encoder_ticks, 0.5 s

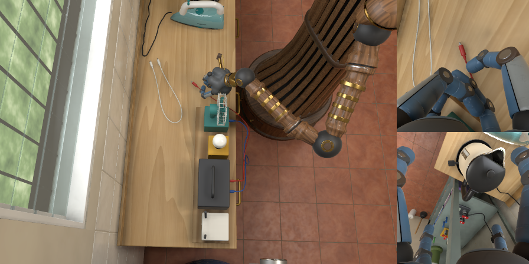R joints -18 104 73 139 -109 -93 -81, 333 -510 345, 5 0 -100, 75 -66 4, 195, tips 0 -110 179, 109 0 179, 0 109 179, -109 0 179. L joints 54 61 -102 122 45 -59 114, 639 25 65, 41 -47 -78, -75 -66 0, 23, tips 0 21 163, -27 0 112, 0 -21 163, 13 0 145. Torso joints 331. Base. Camera 961 670 1560, -13 -28 -95, -92 39 1
1838,3231,2874,3626,803,995,1126,195,0,-110,179,109,0,179,0,109,179,-109,0,179,2664,2746,886,3438,2555,1371,3347,23,0,21,163,-27,0,112,0,-21,163,13,0,145,331,0,0,2048

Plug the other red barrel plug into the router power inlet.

1838,3231,2875,3625,803,995,1127,195,0,-110,179,109,0,179,0,109,179,-109,0,179,2627,2722,891,3383,2536,1385,3342,23,0,22,163,-26,0,114,0,-21,163,22,0,135,331,0,0,2048
